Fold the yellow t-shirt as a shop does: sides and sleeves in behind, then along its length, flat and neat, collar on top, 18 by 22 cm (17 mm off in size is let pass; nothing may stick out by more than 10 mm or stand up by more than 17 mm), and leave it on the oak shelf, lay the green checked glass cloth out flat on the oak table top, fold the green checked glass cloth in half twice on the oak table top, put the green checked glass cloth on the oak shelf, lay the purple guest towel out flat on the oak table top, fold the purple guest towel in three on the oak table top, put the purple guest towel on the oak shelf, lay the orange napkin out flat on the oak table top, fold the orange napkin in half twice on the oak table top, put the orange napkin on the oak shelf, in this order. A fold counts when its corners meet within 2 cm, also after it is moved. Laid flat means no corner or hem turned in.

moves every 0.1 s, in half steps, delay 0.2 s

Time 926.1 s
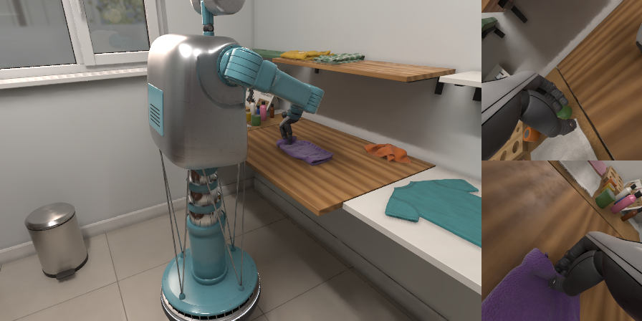C524 R551632596509598480459522589004t515528624i521547624m505547625e555561516 L501591648500600500413500450029t515475624i521431625m504431625e408530650

Rt505541481i497476486
R497500501t505542481
R497496501502500501500
R500494500503500502500
R500490500505500503500i496475486
R500486500505500503500m501486492
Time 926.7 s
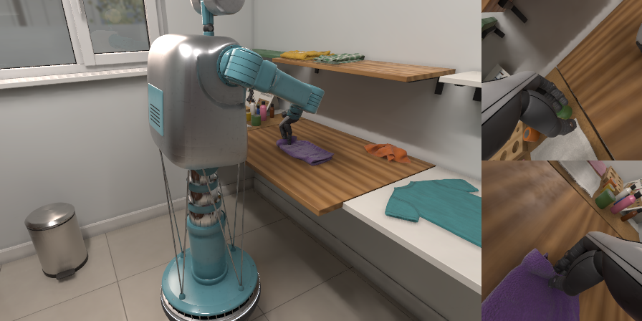C524 R550631596509598481459522589003t515529625i521547625m505547625e555561516 L501591648500600500413500450029t515475624i521431625m504431625e408530650

R500484500505500503500
R500484500505500503500t505543480
R500484500505500503500
R500484500507500504500
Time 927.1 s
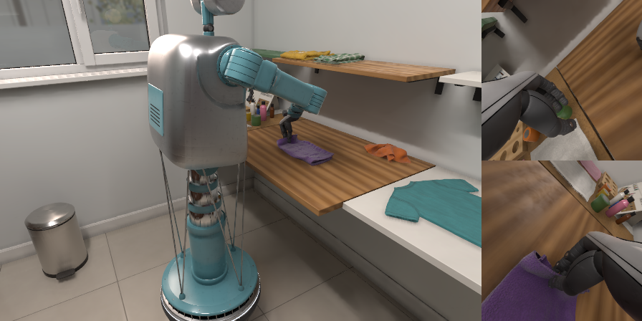C524 R550629596507598484459517589003t515528625i521547624m504547625e557561514 L501591648500600500413500450029t515475624i521431625m504431625e408530650

R500484500505500503500
R503486499505500503500
R502490501e508492493
R500494500502500501500e506492497
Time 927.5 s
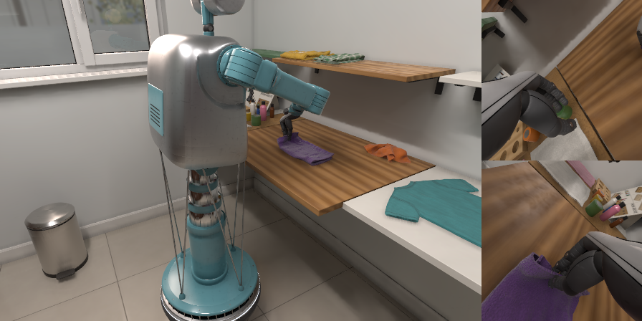C524 R550625596505599489458513590003t515529625i521547624m504547626e559560511 L501591648500600500413500450029t515475624i521431625m504431625e408530650

hold
R500498500
hold
hold
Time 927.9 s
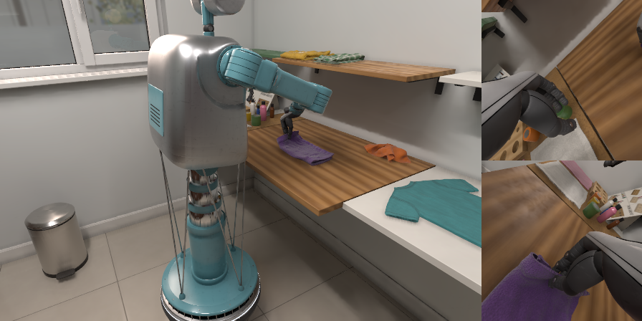C524 R550624596504599490458511590003t515529625i521547624m504547626e560559510 L501591648500600500413500450029t515475624i521431625m504431625e408530650

hold
R500496500
R501490498502500501500
R503478495
R505468491502500501500
R506460490503500502500
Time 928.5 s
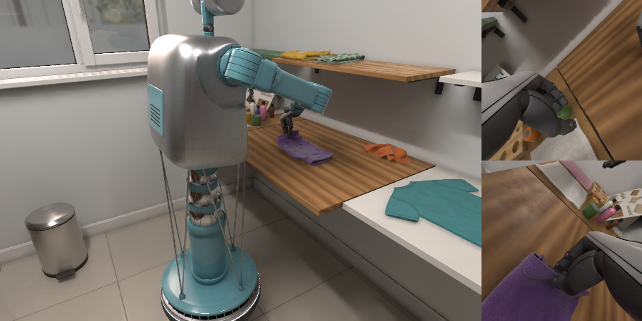C524 R550623596504599491458510590003t515529625i521547624m504547626e560559510 L501591648500600500413500450029t515475624i521431625m504431625e408530650

R506454490503500502500
R506450490503500502500
R507452488503500502500
R508454486503500502500
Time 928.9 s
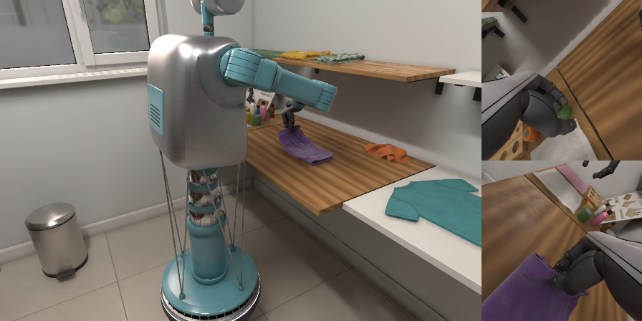C524 R552614594503600493458508591003t515529625i521547624m504547626e563556506 L501591648500600500413500450029t515475624i521431625m504431625e408530650

R510454483
R512458479502500501500
R514460476503500502500e517478470
R515460474
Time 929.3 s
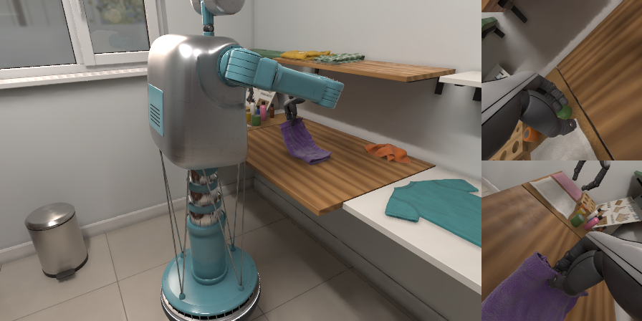C524 R553604591502600495458505591003t515529625i521547625m504547626e567552501 L501591648500600500413500450029t515475624i521431625m504431625e408530650

R515460474502500501500
R514460476502502501500
R514460476502502501500
R515460474503500502500
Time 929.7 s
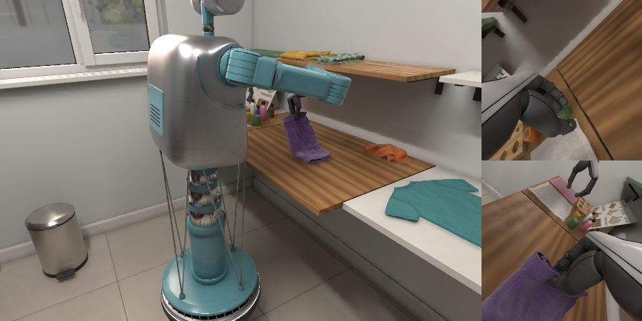C524 R556596586502600498458503591003t515529625i521547625m504548626e570548495 L501591648500600500413500450029t515475624i521431625m504431625e408530650

R515460474
R516462472502502501500
R516462472501504503500
R518466469499506502500
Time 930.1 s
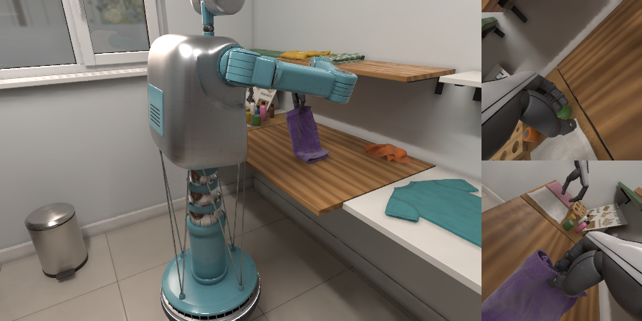C524 R559587580501600500459501591003t515529625i521547625m504548626e572544489 L501591648500600500413500450029t515475624i521431625m504431625e408530650

R516466468500506500500
R517468466500508500500
R517468466500510500500
R517468466500508500500e504478465
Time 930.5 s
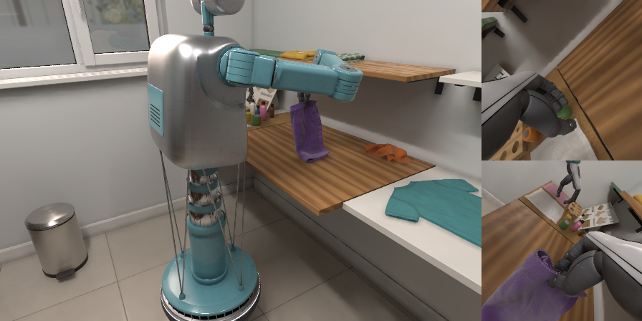C524 R563579574500600500463500593003t515529625i521547625m504548626e574541482 L501591648500600500413500450029t515475624i521431625m504431625e408530650

R517470466500508500500
R517470466500510500500
R517470466500510500500
R515472469499512502500
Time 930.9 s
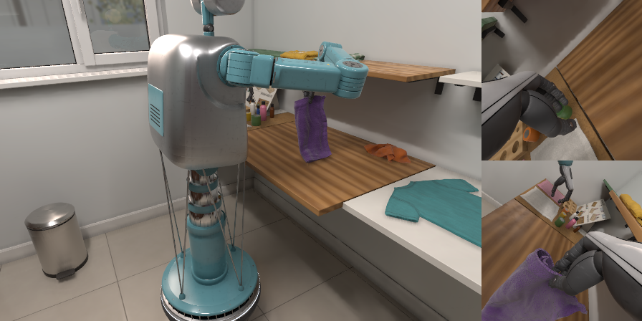C524 R567573566500600500469500595003t514529625i521547625m504548626e574537474 L501591648500600500413500450029t515475624i521431625m504431625e408530650

R512476475499514502500
R510482478500518500500
R505486482501518498500
R503490490500512500500
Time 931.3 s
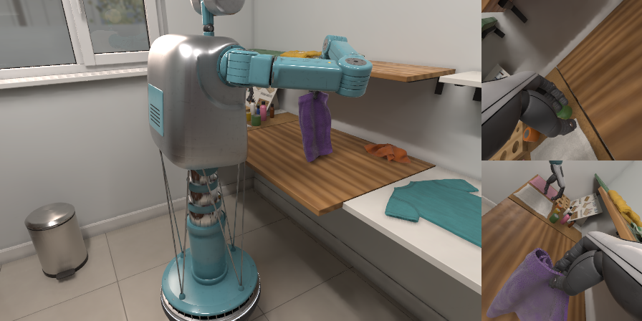C524 R570567560500600500478500597003t514529625i521547624m504548626e574535467 L501591648500600500413500450029t515475624i521431625m504431625e408530650

hold
R502500501500502500500
hold
hold
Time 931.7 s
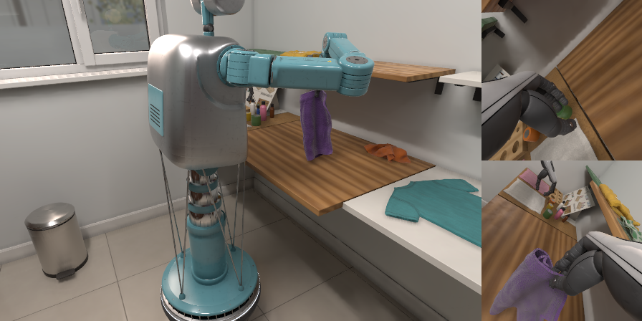C524 R571565557500600501486499599003t514529625i521547624m504548626e574533464 L501591648500600500413500450029t515475624i521431625m504431625e408530650

hold
hold
hold
hold
